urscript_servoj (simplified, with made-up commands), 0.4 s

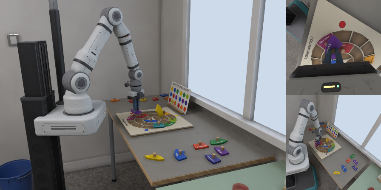R joints -44 31 130 1 19 80, 343 272 75, -1 0 -100, 61 79 0, 13. Torso joints 483. Base. Camera 482 -1238 575, -6 96 -26, 100 6 -2
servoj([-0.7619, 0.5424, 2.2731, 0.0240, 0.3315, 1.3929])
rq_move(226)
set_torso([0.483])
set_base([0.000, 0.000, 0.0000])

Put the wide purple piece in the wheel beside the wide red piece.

servoj([-0.6058, 0.5856, 2.3138, -0.0014, 0.2546, 1.4562])
rq_move(254)
